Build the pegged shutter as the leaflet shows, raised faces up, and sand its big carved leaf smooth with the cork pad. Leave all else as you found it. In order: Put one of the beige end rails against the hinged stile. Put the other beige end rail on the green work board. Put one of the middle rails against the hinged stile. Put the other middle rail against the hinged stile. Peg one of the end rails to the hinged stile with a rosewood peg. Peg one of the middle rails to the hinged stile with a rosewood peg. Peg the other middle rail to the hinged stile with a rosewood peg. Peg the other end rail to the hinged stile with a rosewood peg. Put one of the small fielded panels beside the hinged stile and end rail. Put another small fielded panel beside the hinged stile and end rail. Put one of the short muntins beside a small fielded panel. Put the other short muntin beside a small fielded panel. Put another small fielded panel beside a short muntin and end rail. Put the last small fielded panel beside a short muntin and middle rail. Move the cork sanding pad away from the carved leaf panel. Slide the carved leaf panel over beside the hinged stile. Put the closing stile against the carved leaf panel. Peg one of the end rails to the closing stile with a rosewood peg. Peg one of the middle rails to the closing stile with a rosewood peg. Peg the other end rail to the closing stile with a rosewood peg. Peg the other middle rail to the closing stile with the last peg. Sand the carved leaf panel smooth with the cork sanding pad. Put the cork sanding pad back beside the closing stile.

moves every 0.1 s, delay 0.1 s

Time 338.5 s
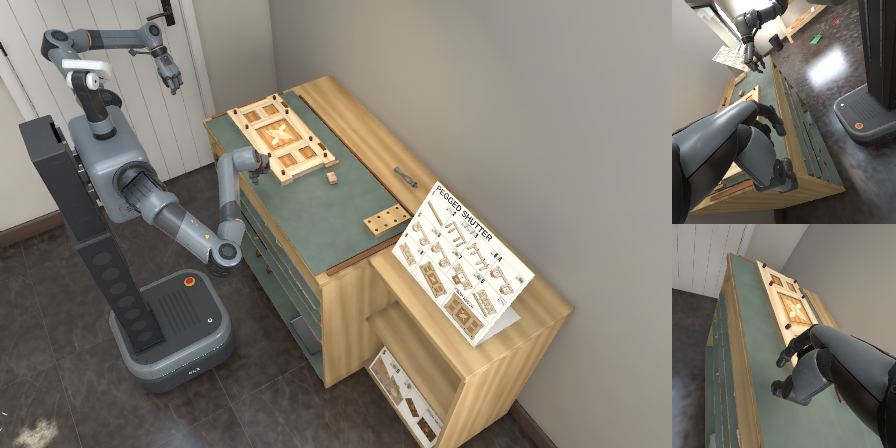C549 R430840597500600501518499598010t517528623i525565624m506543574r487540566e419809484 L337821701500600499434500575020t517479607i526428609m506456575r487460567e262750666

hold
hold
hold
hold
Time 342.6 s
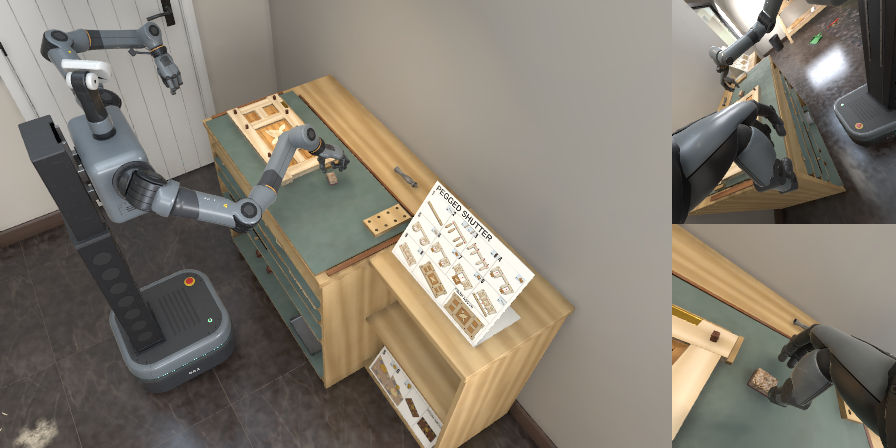C549 R496843613500600499595500531042t517518624i526576625m506576624r487540566e429810526 L337820701500600499434500575020t517479607i526428609m506456575r487460567e262750666

R498526504500501501500
R499528503
R500521501
R500515500
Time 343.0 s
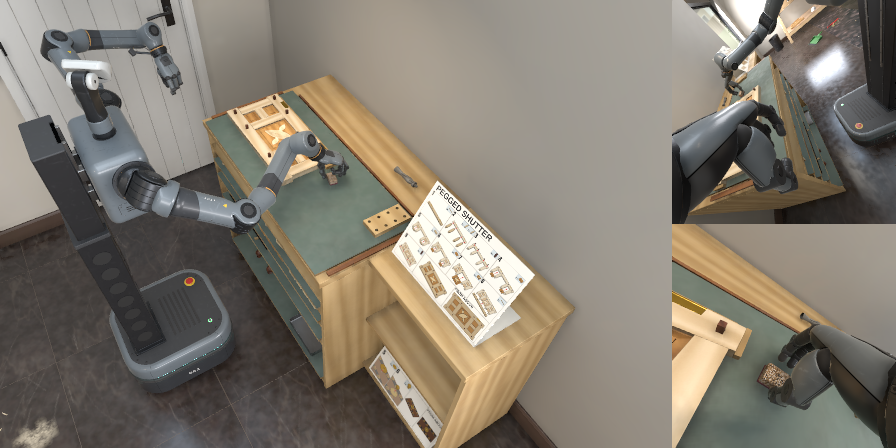C549 R496853614499600499595501530042t517518624i526576625m506576624r487540566e428812527 L337820701500600499434500575020t517479607i526428609m506456575r487460567e262750666

R499510500
hold
hold
hold
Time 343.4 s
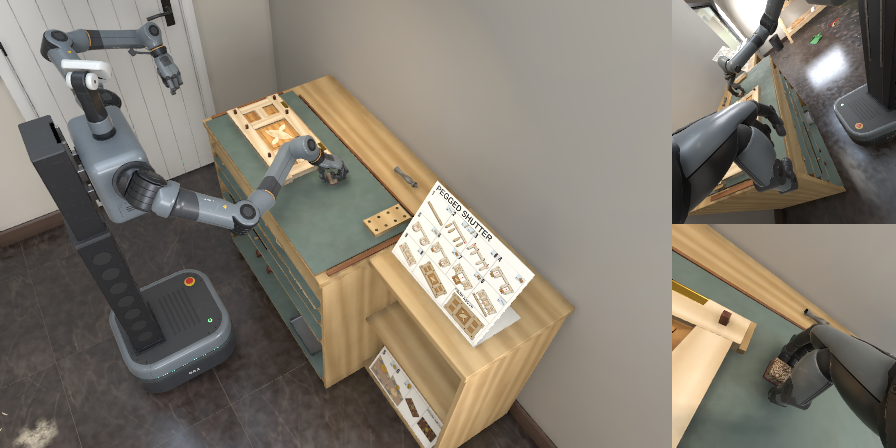C549 R495856614499600499595501530042t517518624i526576625m506576624r487540566e427814527 L337820701500600499434500575020t517479607i526428609m506456575r487460567e262750666

Rt500505500i500495500m500495500
hold
Rt499505500i500495500m500495500
Rt499505500i500495500m500495500
Rt500505500i500496500m500495500
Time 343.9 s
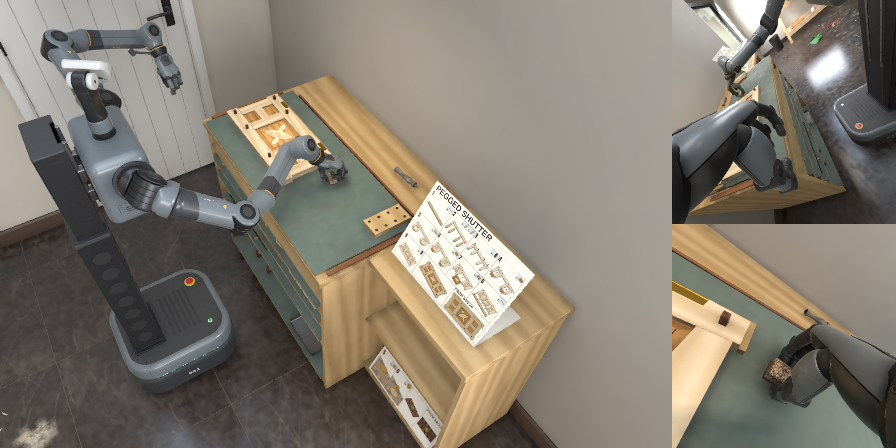C549 R495856614499600499595501530031t517523624i526571625m506571624r487540566e427813527 L337820701500600499434500575020t517479607i526428609m506456575r487460567e262750666

Rt500505500i500495500m500495500
Rt501504499i500498500m500498500
Rt501514496i500494499m500494498r500500498
Rt502524492i499490497m500490496r500500497
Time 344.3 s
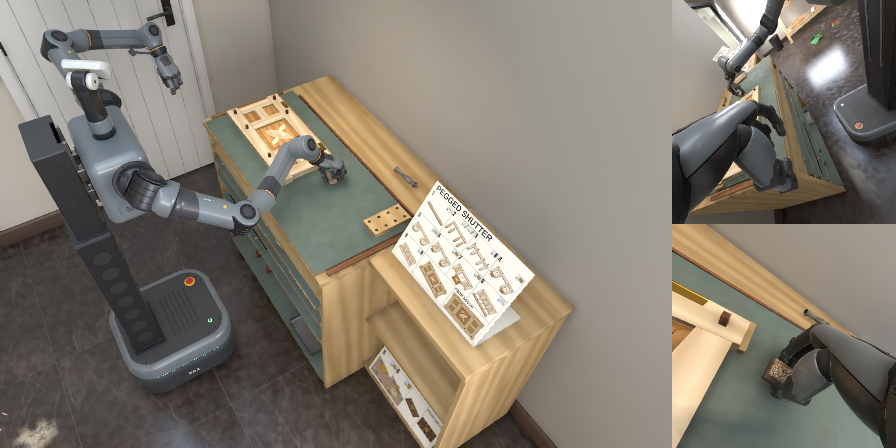C549 R495856614499600499595501530027t517525624i525568625m506568625r487540566e427813527 L337820701500600499434500575020t517479607i526428609m506456575r487460567e262750666

Rt502526491i499488496m500488495
Rt503526492i499486496m500486495r500500497
Rr500500497
R500495500
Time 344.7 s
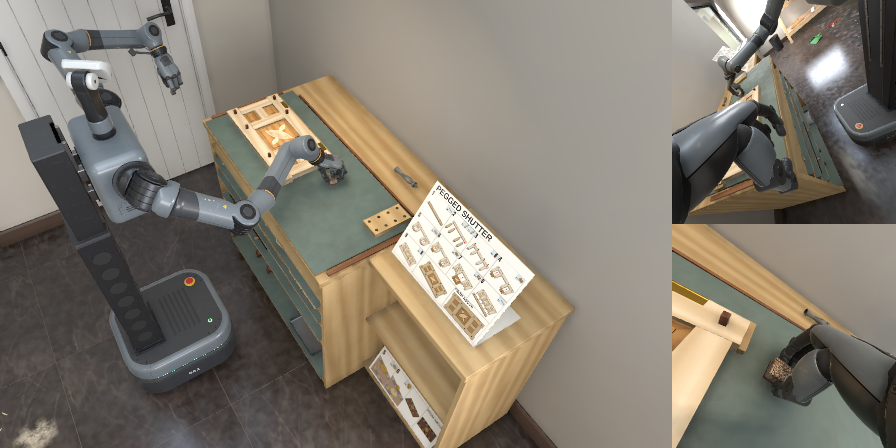C549 R495856614499600499595501530024t516527623i525568625m506568625r487540562e427813527 L337820701500600499434500575020t517479607i526428609m506456575r487460567e262750666

R500487500t503526491r500500497
R498475502500499500500
R494464507500497500500
R485466518500492500500r500501498
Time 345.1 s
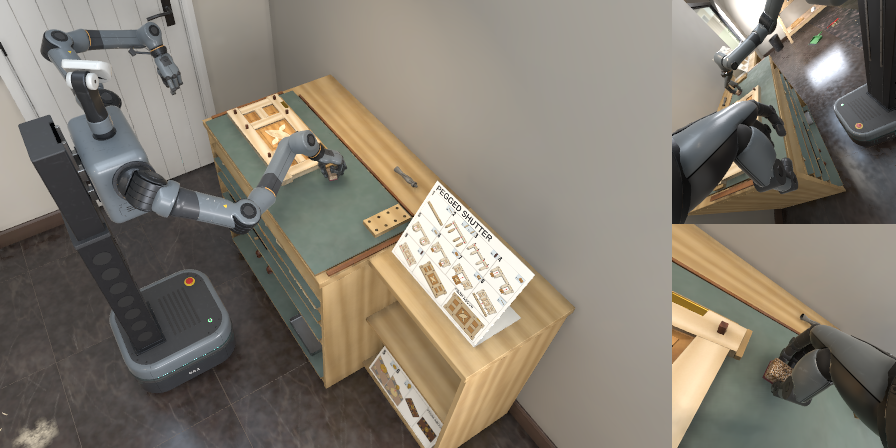C549 R495849614499600499595501531024t516527623i525567625m506568625r487540559e428812527 L337820701500600499434500575020t517479607i526428609m506456575r487460567e262750666

R474481531500487500500e503492510
R466495539500484500500
R464499542500483500500r500501499
R465500542500483500500
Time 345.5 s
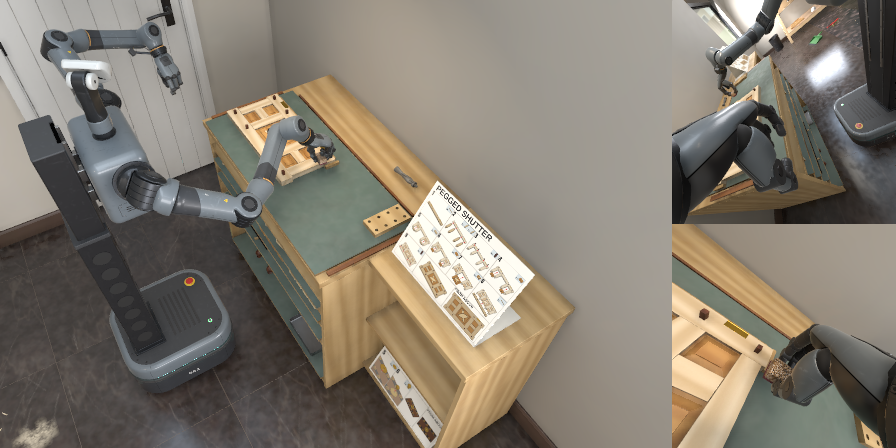C549 R483841628500600500587500549024t516527623i525568625m506568625r487541557e429809531 L337820701500600499434500575020t517479607i526428609m506456575r487460567e262750666

R465500543500482500500
R465500541500483500500
R464500542500483500500
R465500541501483500500
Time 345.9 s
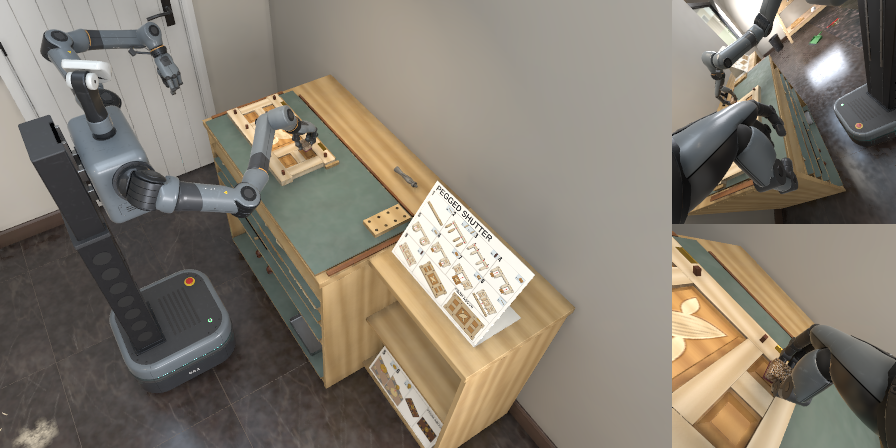C549 R468842646500600499571501570024t516527623i525568625m506568625r487542557e427809541 L337820701500600500434500575020t517479607i526428609m506456575r487460567e262750666

R464500542501483500500e493492526
R464500542500482500500
R465499542500482500500
R468501538501485500500
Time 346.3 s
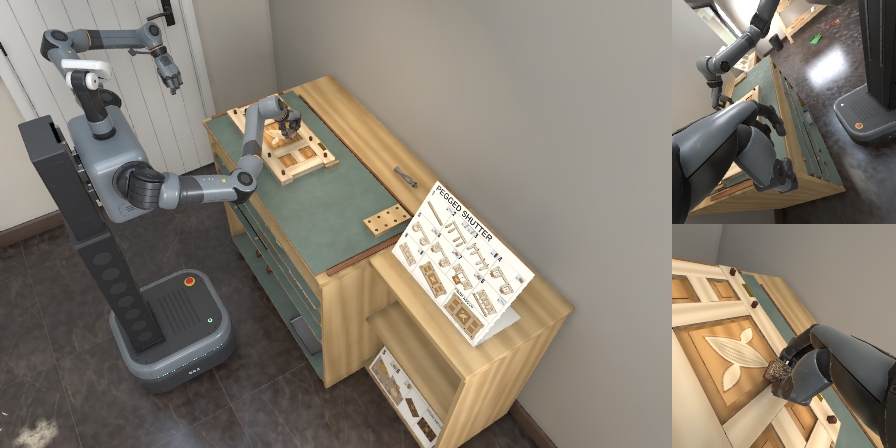C549 R452842664500600499550501587024t516527623i525568625m506568625r487542557e423805553 L337820701500600500434500575020t517479607i526428609m506456575r487460567e262750666

R474504530501488500500
R483505519501492500500
R494502508
R500500501500499500500
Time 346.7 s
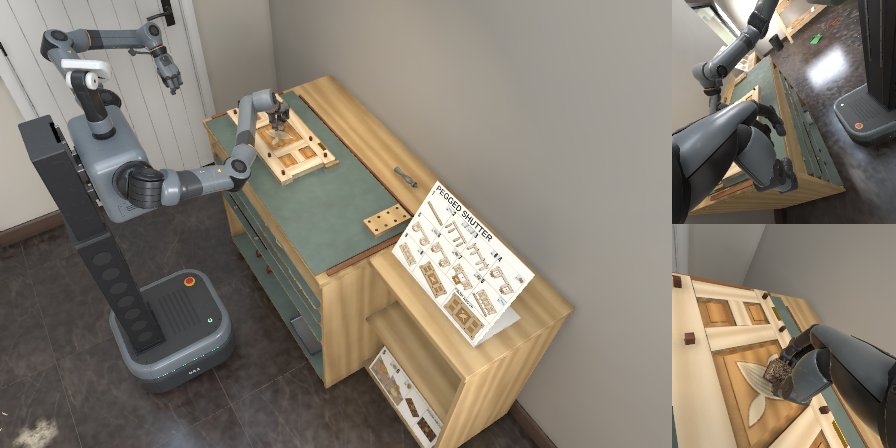C549 R442843675500600500536500593024t516527623i525568625m506568625r487542557e418803564 L337820701500600499434500575020t517479607i526428609m506456575r487460567e262750666

hold
hold
R499500500
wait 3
R493503502
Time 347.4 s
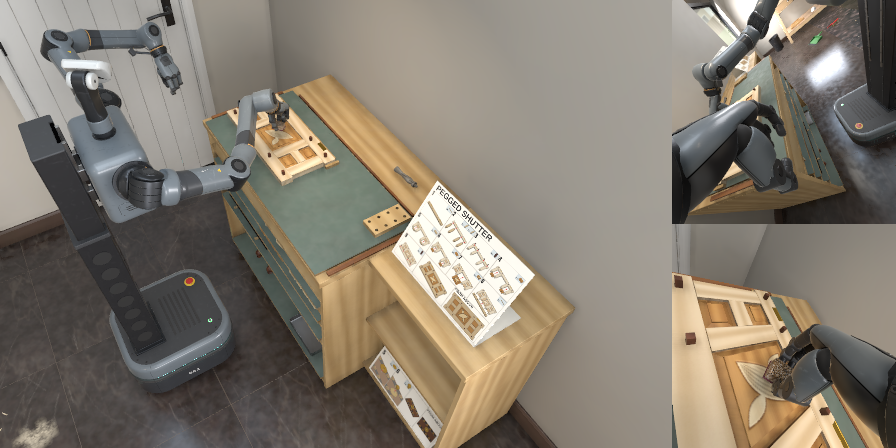C549 R442843675500600499536500593024t516527623i525568625m506568625r487542557e417802564 L337820701500600499434500575020t517479607i526428609m506456575r487460567e262750666

R485507504
R481509506
R483509505500500501500
R490511503
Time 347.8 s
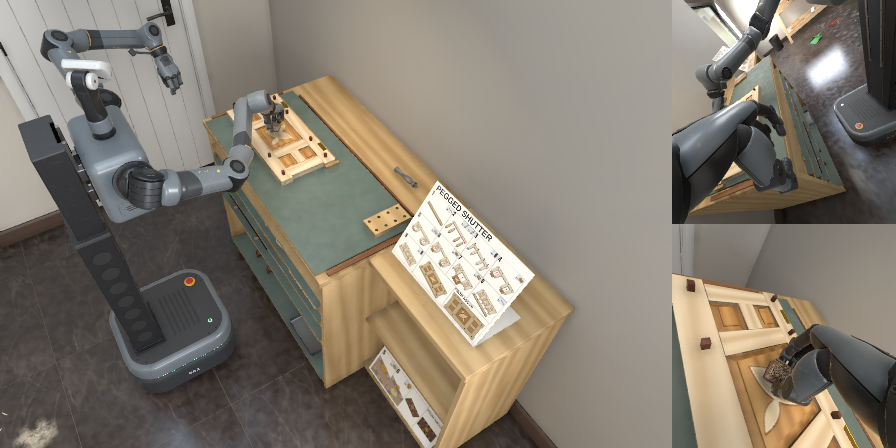C549 R436846677500600499536501593024t516527623i525568625m506568625r487542557e416804565 L337820701500600499434501575020t517479607i526428609m506456575r487460567e262750666

R497512501
R501510499501500502500
R504507498502500503500
R520504493501500502500
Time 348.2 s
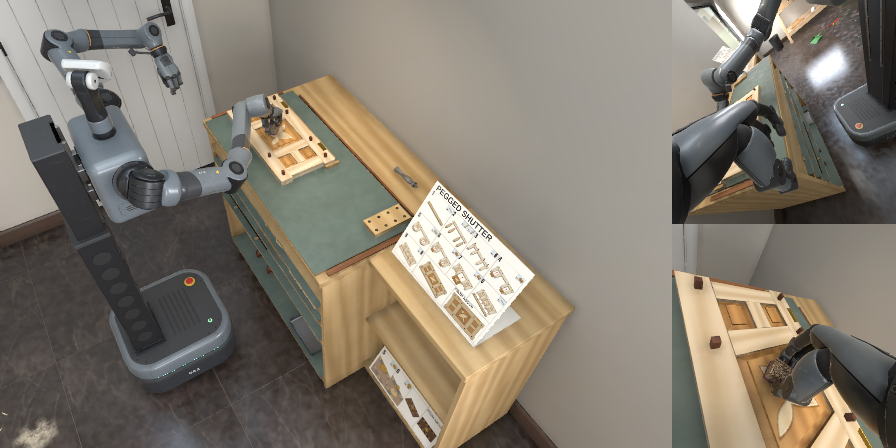C549 R434850678498600500535500594024t516527623i525567625m506568625r487542557e414806565 L337820701500600499434500575020t517479607i526428609m506456575r487460567e262750666

R537503487499500501500
R547503483
R543503485499500501500
R513503495
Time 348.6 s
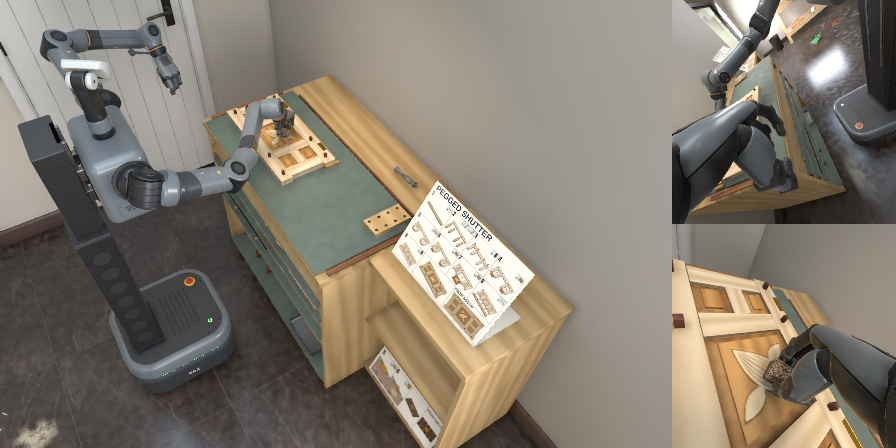C549 R449851673496600500535501594024t516527623i525567625m506567625r487542557e417804564 L337820701500600499434501575020t517479607i526428609m506456575r487460567e262750666

R479502508
R461502515e494504505
R462502515
R490503502500500500500 L499500501
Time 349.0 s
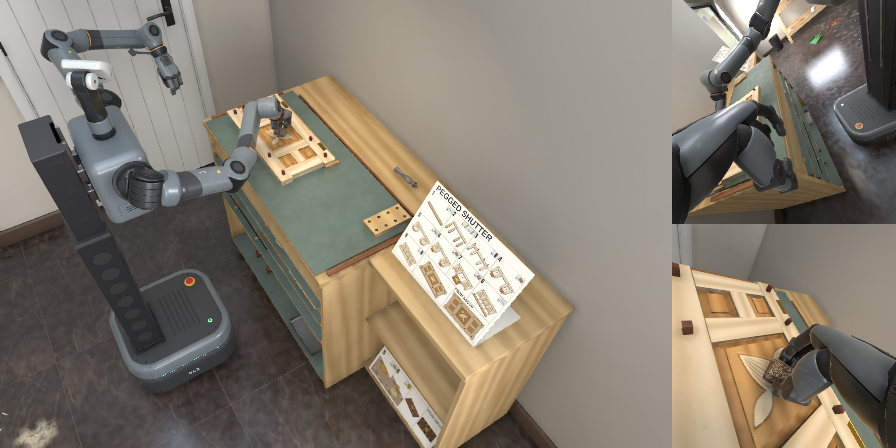C549 R441850676496600500535501594024t516527623i525567625m506567625r487542557e416804565 L337820701500600500434500575020t517479607i526428609m506456575r487460567e262750666

R520503488501500500500
R539503480502500500500
R537503480 L503500499
R509502492
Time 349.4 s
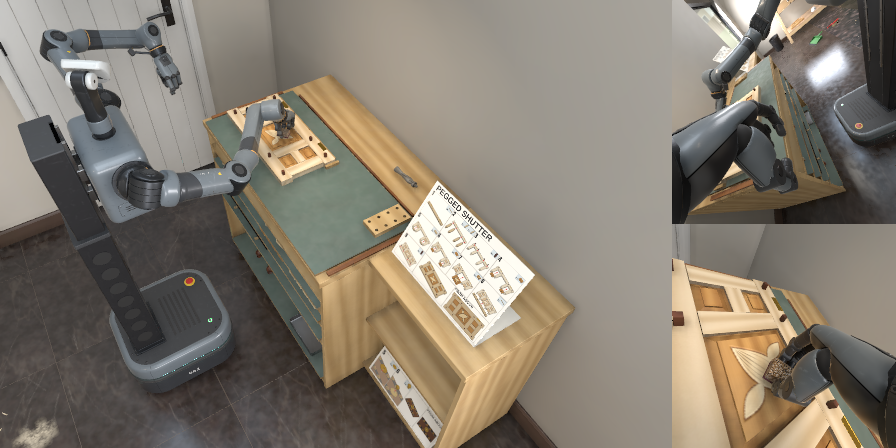C549 R449851672497600502535499594024t516527623i525567625m506567625r487542557e418805562 L337820701500600499434501575020t517479607i526428609m506456575r487460567e262750666

R477502507500501500500t504525492m500486494r500501499
R461502515
R463502515
R491502505499499501500 L499500500
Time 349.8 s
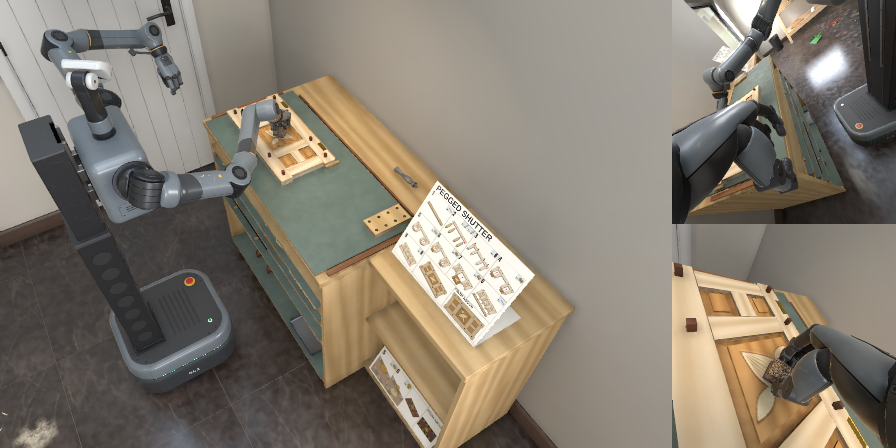C549 R441851674497600503536498593024t517527624i525567625m506567624r486543556e417807561 L337820701500600499434500575020t517479607i526428609m506456575r487460567e263750666

R522502494
R541502487499500501500
R538502487 L502500499
R509502497499501500500
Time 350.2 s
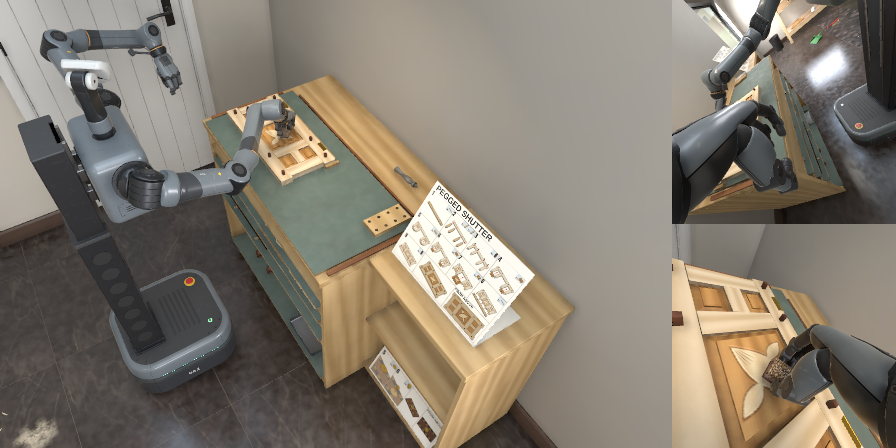C549 R449851672496600502535500594024t518527624i525567625m506567624r486543556e417805563 L337820701500600500434500575020t517479607i526428609m506456575r487460567e262750666

R478502508
R461502515e494504506
R463502514
R490502504
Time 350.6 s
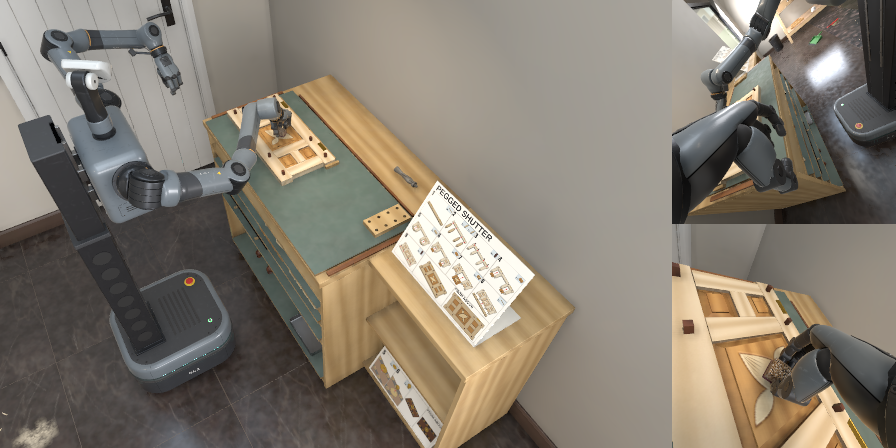C549 R441851675496600501536500593024t518527624i525567625m506567624r486543556e417805563 L337820701500600499434500575020t517479607i526428609m506456575r487460567e262750666

R521502491t501526492m500487495 L500500500
R539502483
R537502483501500500500 L502499499
R509502495
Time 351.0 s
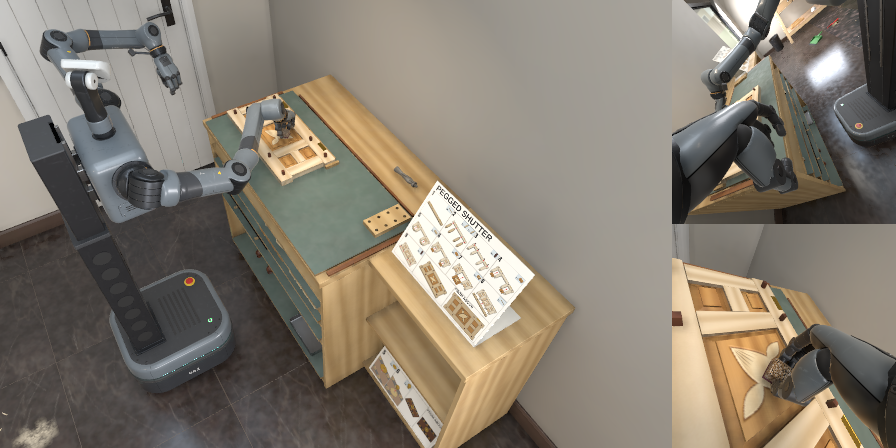C549 R449851672496600501536500593024t517526624i525567625m506567624r486543556e418804563 L337820701500600499434501575020t517479607i526428609m506456575r487460567e262750666

R478502508
R460502515
R458502516
R467502514498500499500 L499500501
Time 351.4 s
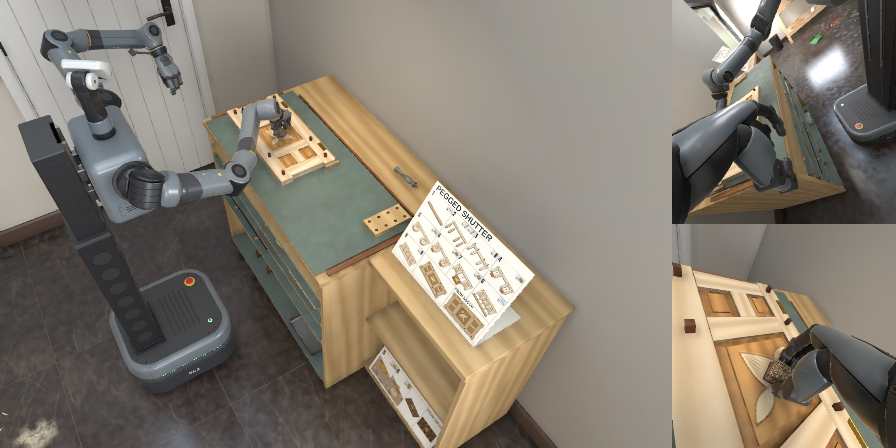C549 R441851675497600502536499593024t515526624i525567625m506567624r486543556e417806562 L337820701500600499434500575020t517479607i526428609m506456575r487460567e262750666

R476502512497499497500
R481502511497499496500
R486502509497500496500t505526491
R505502500
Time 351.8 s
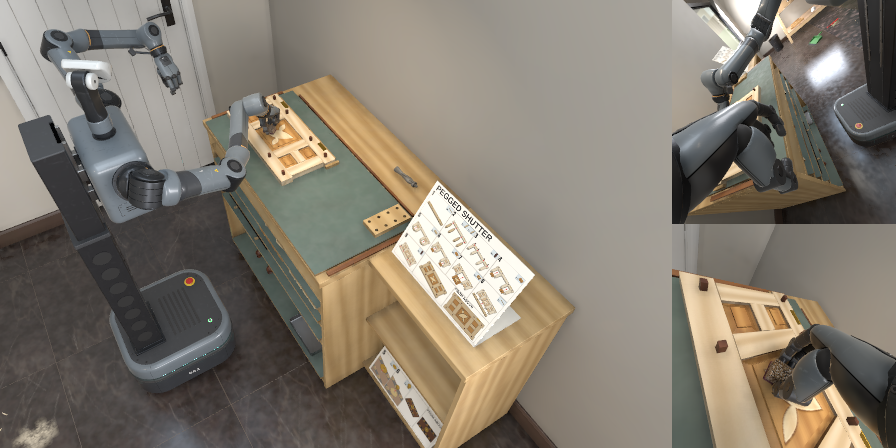C549 R431851679501600498535501594024t515526624i525566624m506567624r486543556e413806567 L337820701500600500434500575020t517479607i526428609m506456575r487460567e262750666

R526502490
R540502483 L502500500
R538502484e512495490
R508502494e505499494
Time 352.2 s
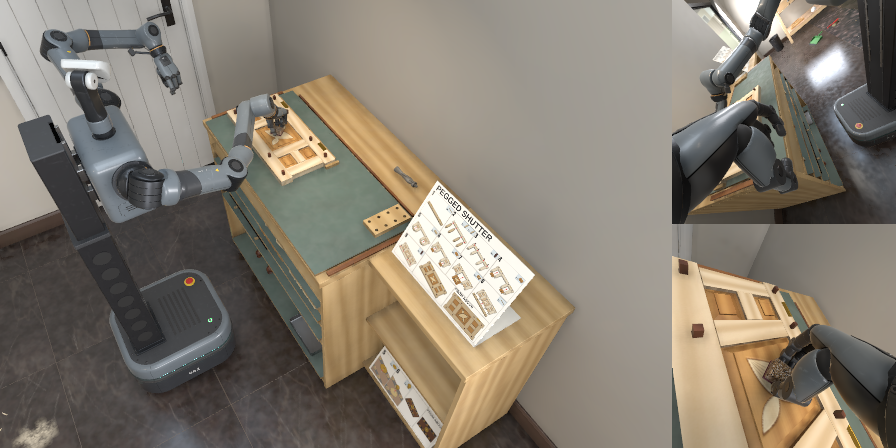C549 R442851676502600498535502594024t516526624i525566624m506567624r486543556e415805566 L337820701500600499434501575020t517479607i526428609m506456575r487460567e262750666

R477502505501500499500e498506498
R458502512502500499500
R461502511501500499500
R490502501 L499501500
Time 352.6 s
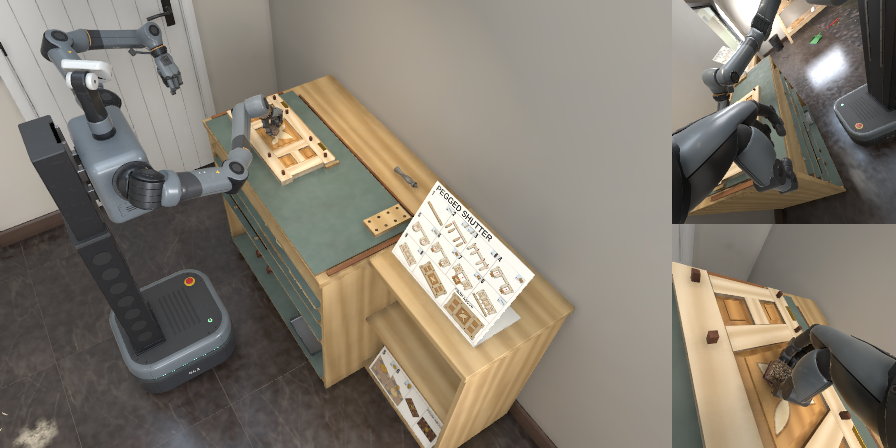C549 R433851678503600500536499593024t516526623i525567624m506567624r486543556e415806565 L337820701500600499434501575020t517479607i526428609m506456575r487460567e262750666

R522502490
R539502484
R537502485 L502499499
R509502497
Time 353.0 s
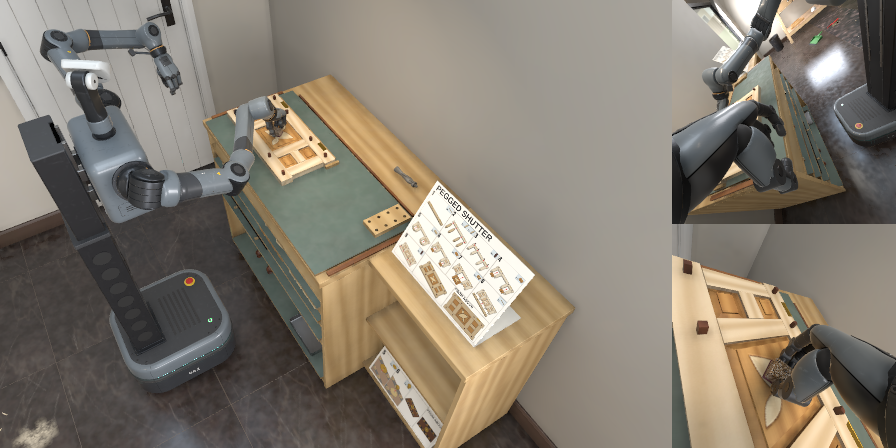C549 R441851674503600500535499594024t517526623i525567624m506567624r486543556e416806563 L337820701500600499434501575020t517479607i526428609m506456575r487460567e262750666

R479502510
R461502518499500500500
R463502518498500500500
R491502506
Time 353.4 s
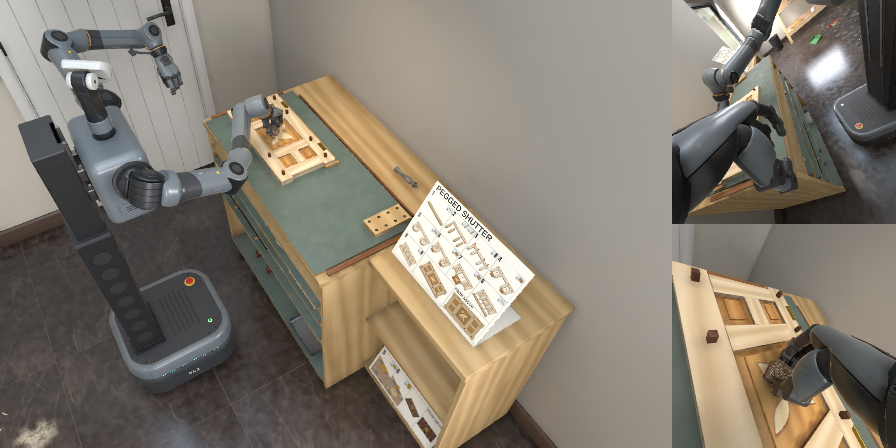C549 R433851678503600499535500593024t516526623i525567624m506567624r486543556e415806565 L337820701500600500434500575020t517479607i526428609m506456575r487460567e262750666

R522502492 L500500500
R540502484e513494489
R537502484 L502500499
R509502495
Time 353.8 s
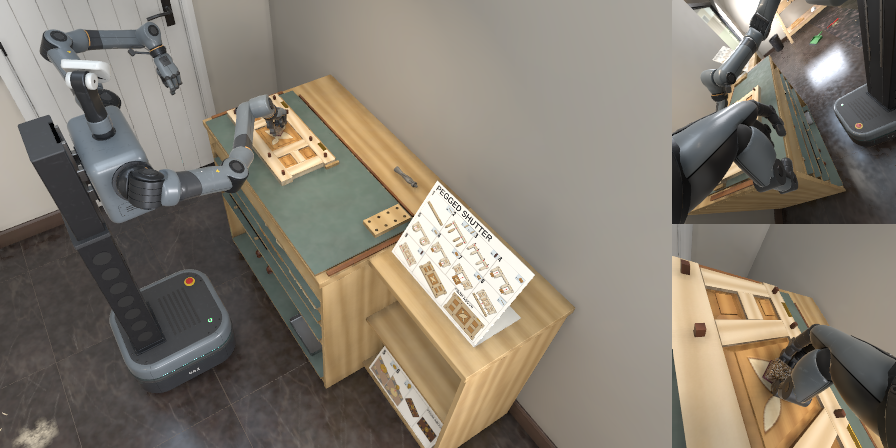C549 R442851675503600498535501594024t517526623i525567624m506567624r486543556e415805565 L337820701500600499434501575020t517479607i526428609m506456575r487460567e262750666

R477502508500500500500
R459502515
R460502514500500499500 L499500501
R473502510
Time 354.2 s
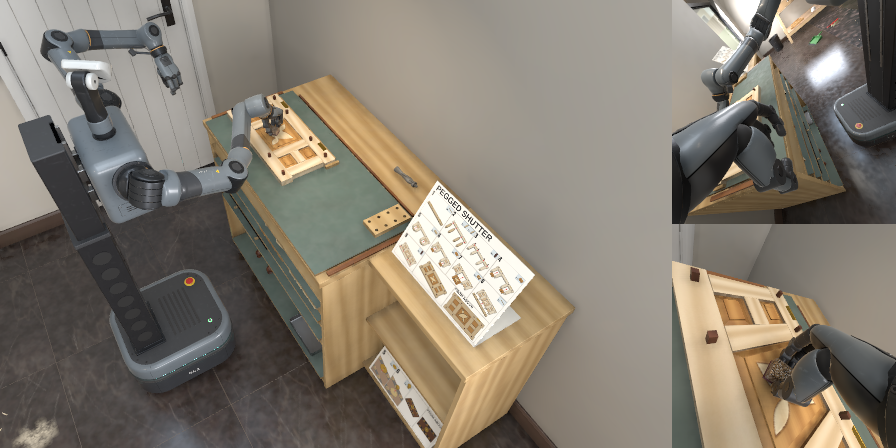C549 R433851678503600499536500593024t517526623i525567624m506567624r486543556e415806565 L337820701500600499434500575020t517479607i526428609m506456575r487460567e262750666

hold
R498502500
L500500500
R499499500
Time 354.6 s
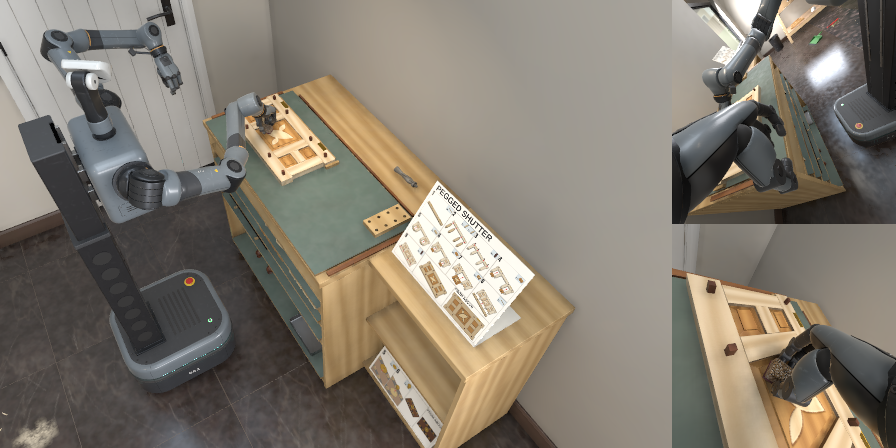C549 R429851679504600499535500593024t516526623i525567624m506567624r486543556e413806567 L337820701500600500434500575020t517479607i526428609m506456575r487460567e262750666

R503487498 L500500500
R511475495500500501500
R527477489
R542487484501500501500
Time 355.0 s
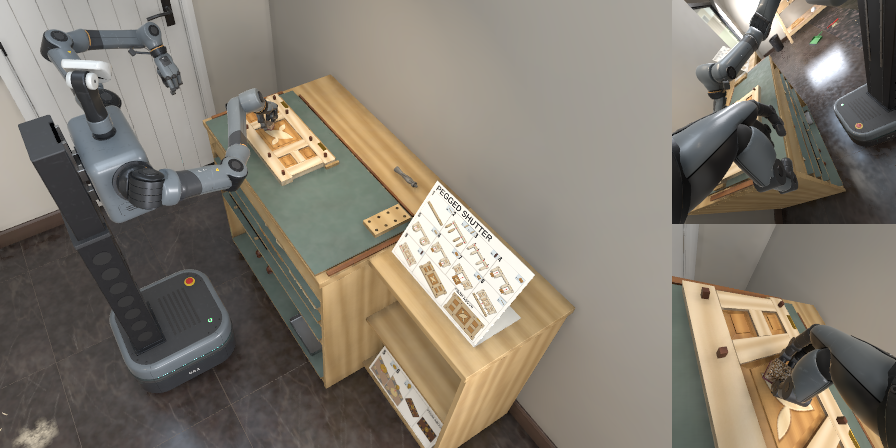C549 R432844678503600499535500594024t517526623i525567625m506567624r486543556e414805566 L337820701500600499434501575020t517479607i526428609m506456575r487460567e262750666

R548494481501500502500
R548495481500500502500
R542495484
R532495488500500501500
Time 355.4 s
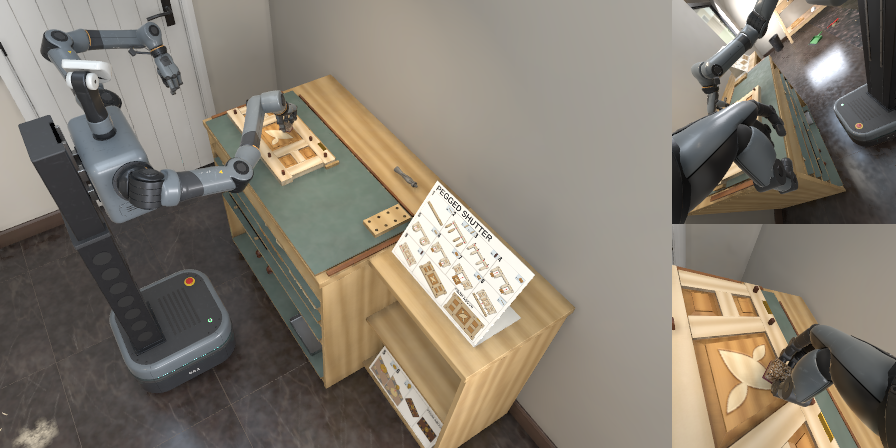C549 R453841671500600499535500594024t517526623i525567625m506567624r486543556e420802562 L337820701500600499434500575020t517479607i526428609m506456575r487460567e262750666

R517498493
hold
R501500500
hold
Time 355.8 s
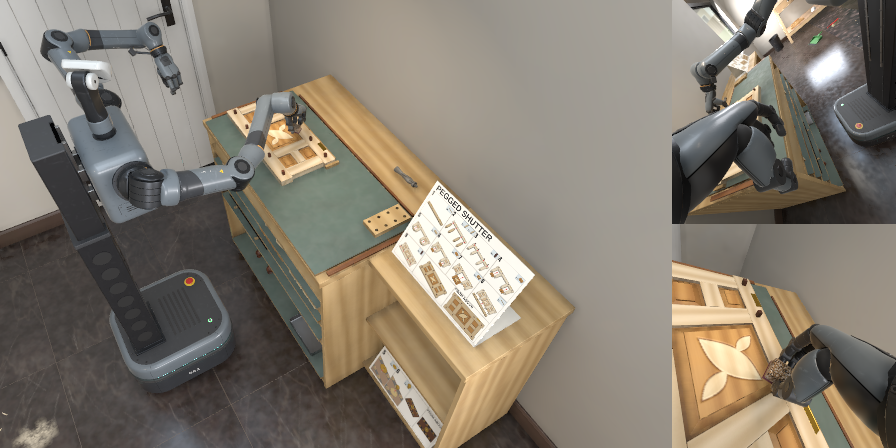C549 R459840668499600499535501594024t517526623i525567625m506567624r486543556e421799561 L337820701500600499434500575020t517479607i526428609m506456575r487460567e262750666

hold
hold
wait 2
R492500484500507500500e509510478
R484500468501513500500
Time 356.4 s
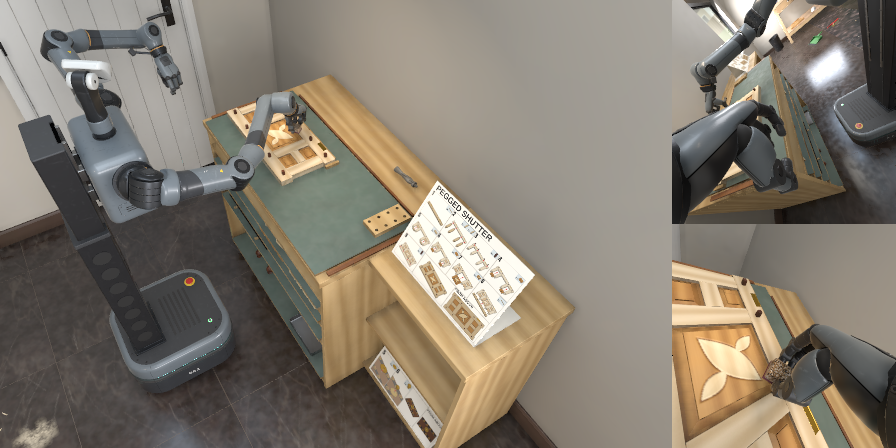C549 R459840668500600499537501593024t517526623i525567625m506567624r486543556e421799561 L337820701500600499434501575020t517479607i526428609m506456575r487460567e262750666

R480501458501517500500
R479501455500519500500
R478501454499519500500
R477501455499519501500
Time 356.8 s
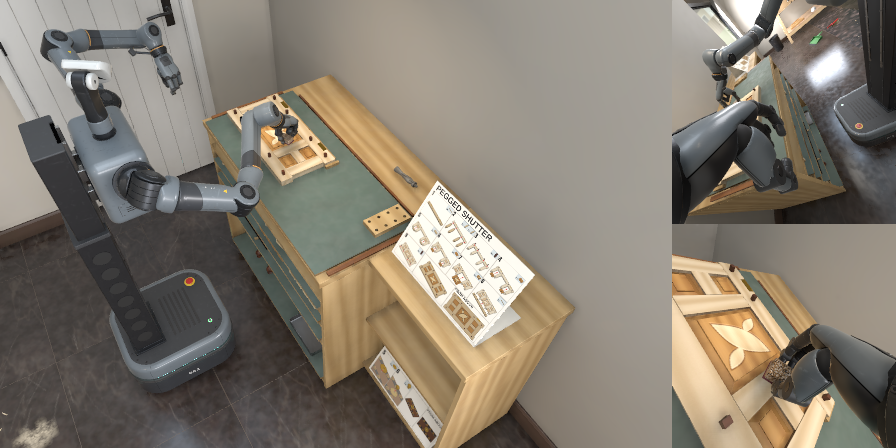C549 R450841650501600501559499581024t517526623i525567625m506567624r486543556e425809543 L337820701500600499434501575020t517479607i526428609m506456575r487460567e262750666

R477501455499519501500
R478501454499519500500
R479501454499519500500e494514472
R478501454499520501500e493513473
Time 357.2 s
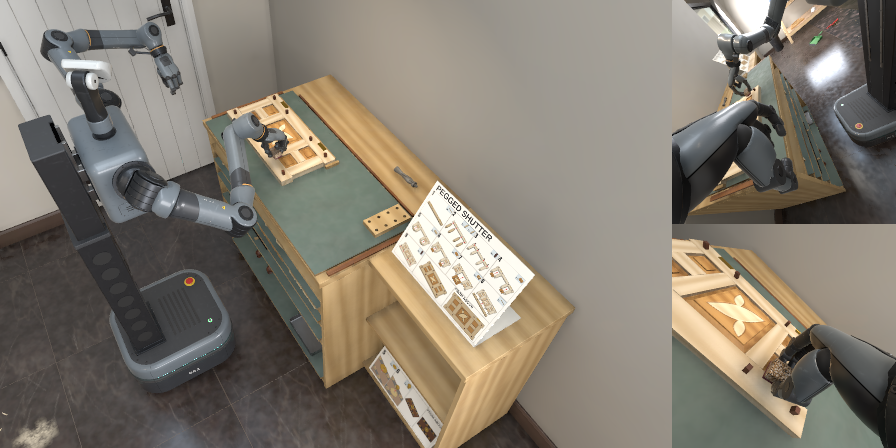C549 R441841630501600501579499561024t517526623i525567625m506567624r486543556e424818529 L337820701500600499434501575020t517479607i526428609m506456575r487460567e262750666

R478501455499520501500t502526492m500487495e491513476
R478504456499519500500
R483514464499515500500
R488525474499511500500
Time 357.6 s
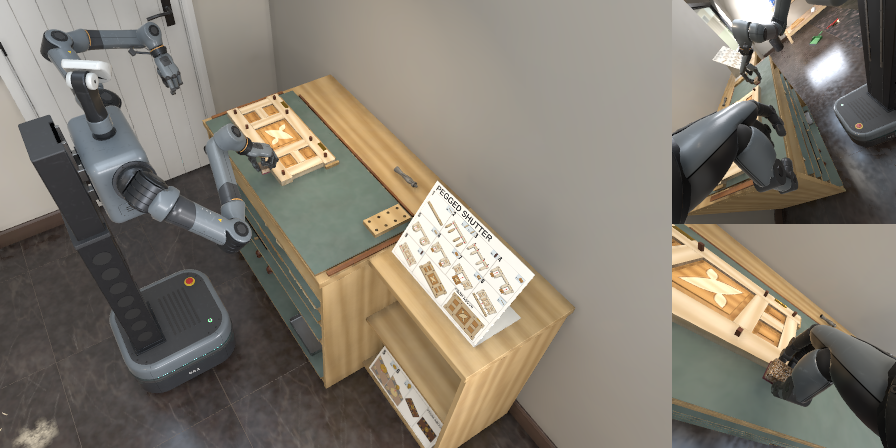C549 R432842612501600501593499537024t516526624i525567625m506567624r486543556e420824518 L337820701500600499434501575020t517479607i526428609m506456575r487460567e262750666

R494529486
R498527496
R500521500499500501500
R500514500
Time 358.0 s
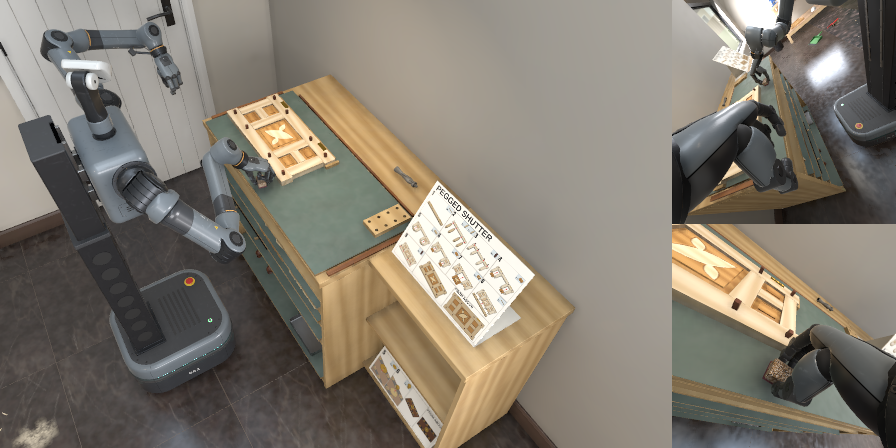C549 R430854607501600500595499531024t516526624i525567625m506567624r486543556e415828511 L337820701500600499434500575020t517479607i526428609m506456575r487460567e262750666

R500506500
hold
hold
R500501500
hold
Rt504526492i499487496
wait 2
Rt502513497i500493498m500493498
Rt499500500i500500501m500499500
Rt500499500i500501500m500501500
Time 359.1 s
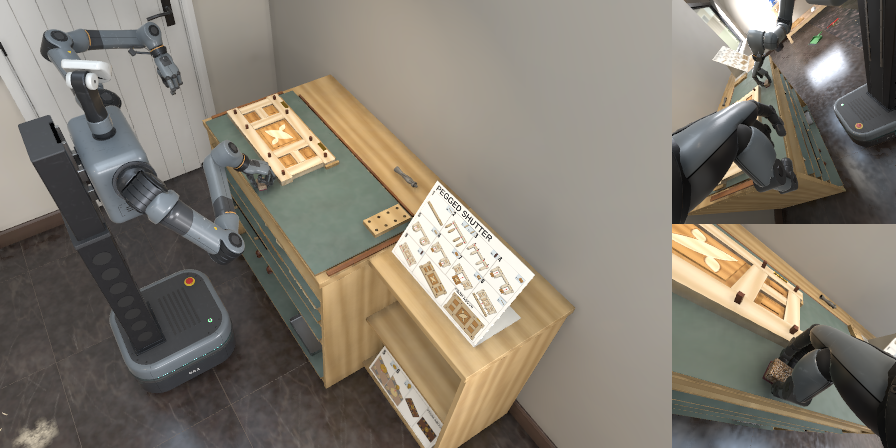C549 R430856607500600500595500531026t516525624i525567625m506567625r486543556e414829511 L337820701500600499434500575020t517479607i526428609m506456575r487460567e262750666

Rt500499500i500502500m500502500
Rt500499500m500502500
Rt500498500i500503500m500503500
Rt501493500i501506500m500506500r500498504
Rt501494500m500505500r500499505
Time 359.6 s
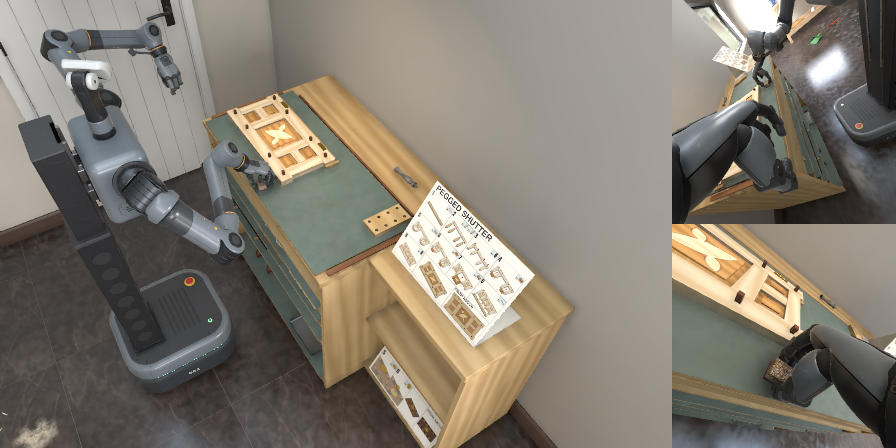C549 R430856607500600500595500531030t516523624i526570625m506570625r486543556e414829511 L337820701500600499434500575020t517479607i526428609m506456575r487460567e262750666

Rt501497500r500499505
Rr500499506
Rr500499505
Rr500499504
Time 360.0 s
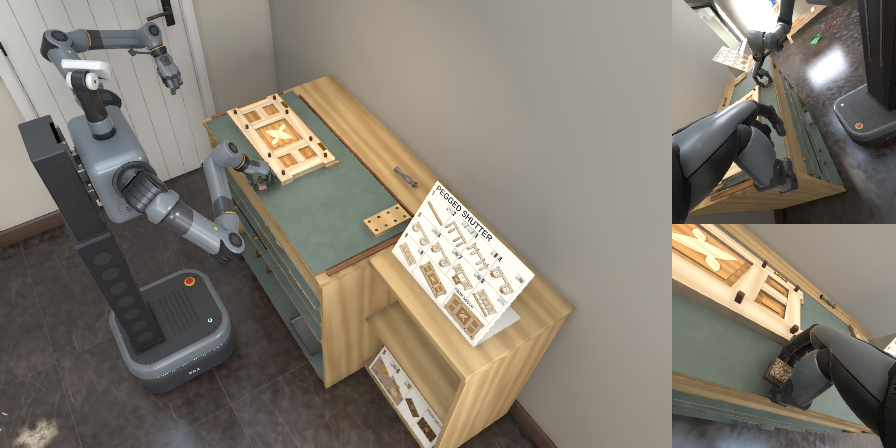C549 R430856607500600500595500531040t517518624i526575625m506575625r487541562e414829511 L337820701500600499434500575020t517479607i526428609m506456575r487460567e262750666

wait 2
Rr500500501
hold
R500491500e504496501
R500477500e508493505
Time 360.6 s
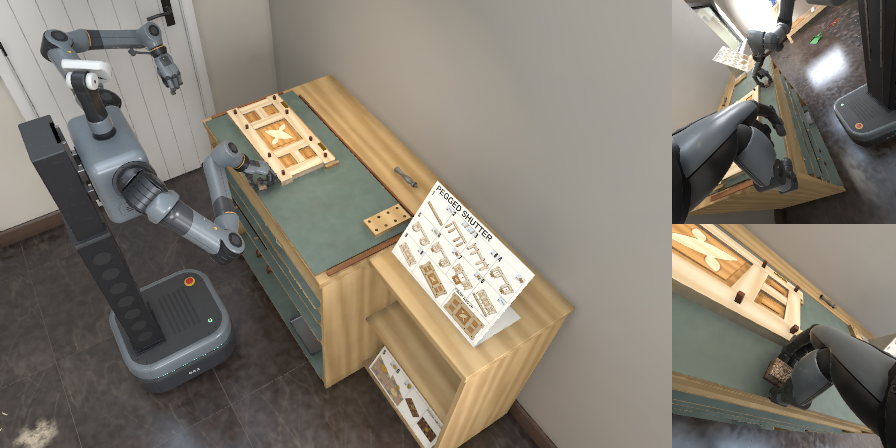C549 R430856607500600500595500531040t517518624i526575625m506575625r487540567e414829511 L337820701500600499434500575020t517479607i526428609m506456575r487460567e262750666

R500463500
R500456499
R499451500
R499451500
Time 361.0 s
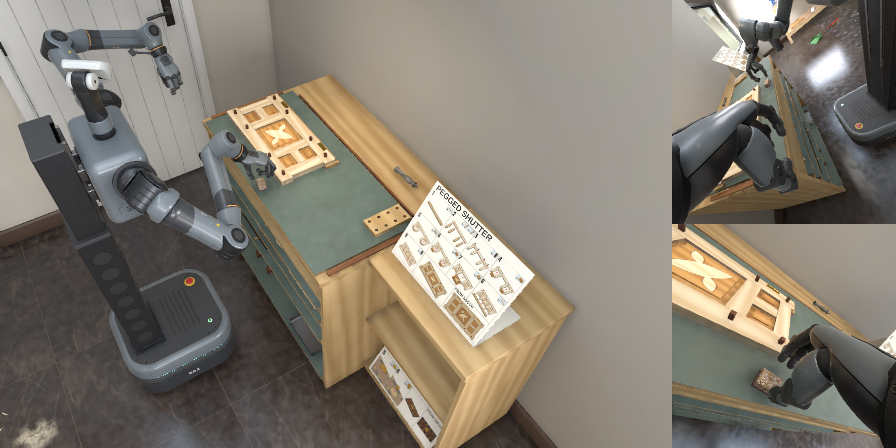C549 R430842607500600500595500531040t517518624i526575625m506575625r487540567e418826514 L337820701500600499434500575020t517479607i526428609m506456575r487460567e262750666

R500456500e520475514
R499465500e528460505
R500476500e523464499
R500488499e511482499
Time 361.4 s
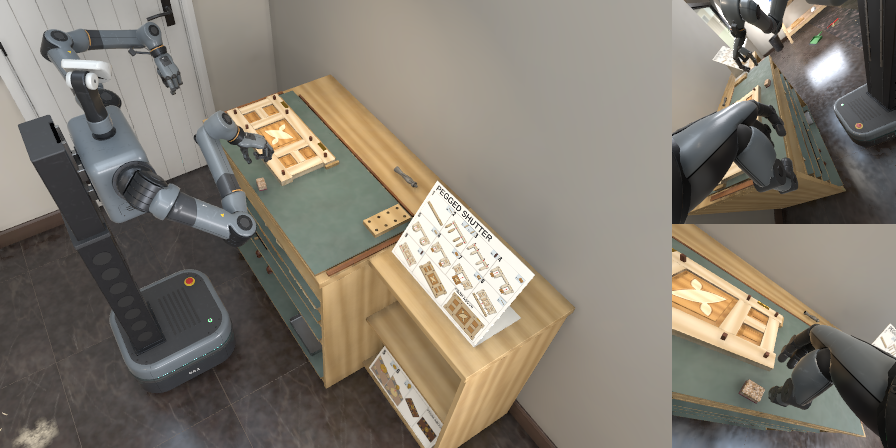C549 R430824607500600500595500531040t517518624i526575625m506575625r487540567e426816520 L337820701500600499434501575020t517479607i526428609m506456575r487460567e262750666

hold
R500500500
hold
hold
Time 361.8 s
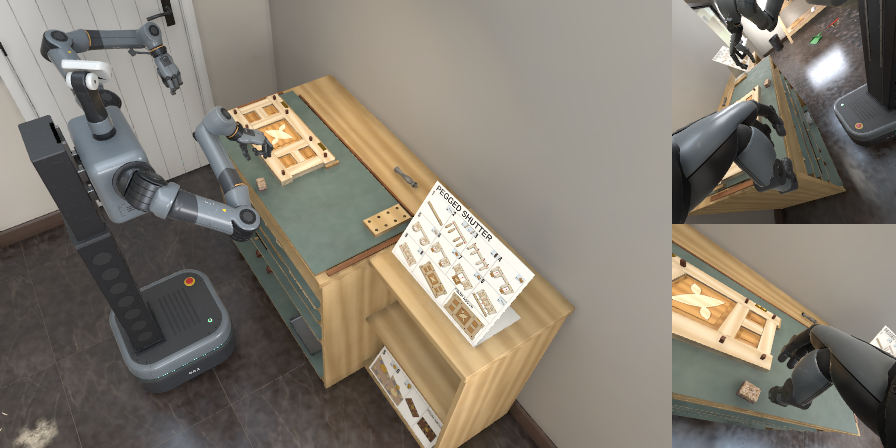C549 R430821607500600500595500531040t517518624i526575625m506575625r487540567e428811520 L337820701500600499434500575020t517479607i526428609m506456575r487460567e262750666

hold
hold
hold
hold
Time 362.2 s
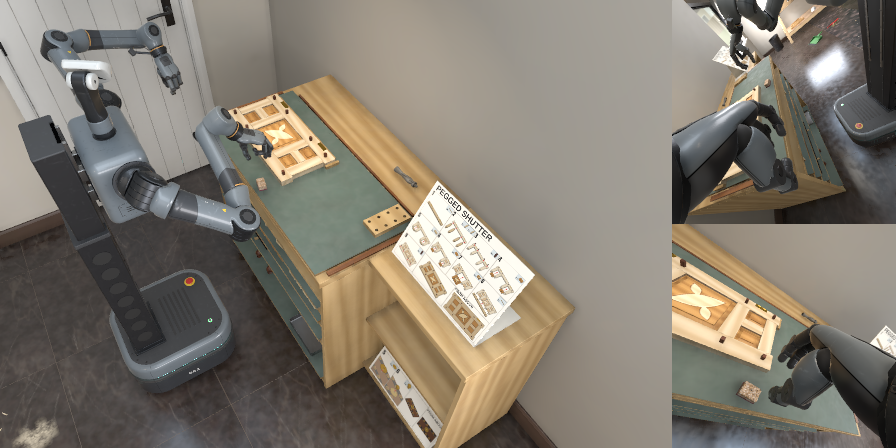C549 R430821607500600500595500531040t517518624i526575625m506575625r487540567e428811520 L337820701500600499434500575020t517479607i526428609m506456575r487460567e262750666

hold
